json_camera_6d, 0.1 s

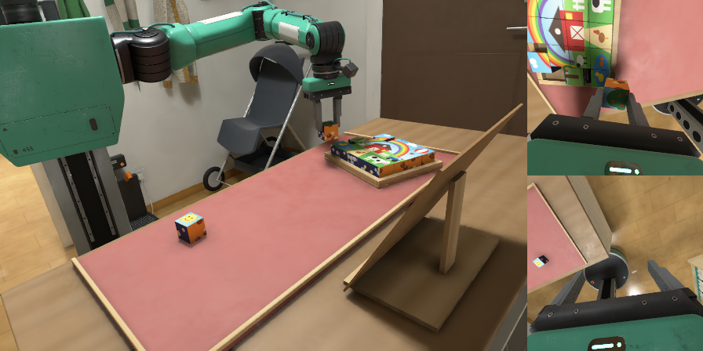R -491 -54 385, 11 91 41, -88 28 -38, 110. L 166 -134 921, 10 91 41, -95 21 -22, 39. Base. Camera 385, -11 -91 -41
{"right": {"position": [-0.491, -0.054, 0.385], "rotation": [0.459, 0.318, -0.829, -0.882, 0.275, -0.382], "gripper": 0.110}, "left": {"position": [0.166, -0.134, 0.921], "rotation": [0.284, 0.370, -0.884, -0.953, 0.208, -0.219], "gripper": 0.039}, "base": [0.000, 0.000, 0.000]}

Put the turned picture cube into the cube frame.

{"right": {"position": [-0.491, -0.053, 0.385], "rotation": [0.459, 0.318, -0.830, -0.882, 0.276, -0.382], "gripper": 0.110}, "left": {"position": [0.226, -0.151, 0.947], "rotation": [0.335, 0.366, -0.868, -0.937, 0.230, -0.264], "gripper": 0.035}, "base": [0.000, 0.000, 0.000]}
